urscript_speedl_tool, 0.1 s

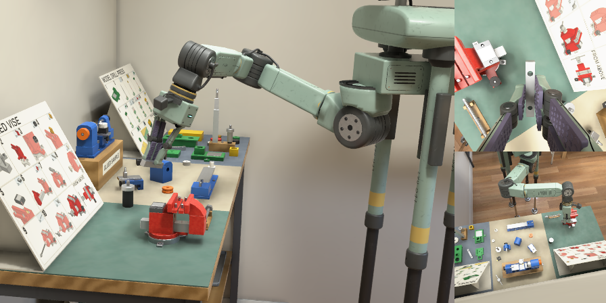R -151 384 1471, -36 93 -10, -82 -26 51, 11. Base. Camera 1355, 1 24 97, 100 -4 0

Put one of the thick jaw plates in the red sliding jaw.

speedl(in_tool([0.098, -0.183, 0.027, 0.64, -0.49, -0.68]), a=5)
rq_move(255)
set_base([0.000, 0.000, 0.00])
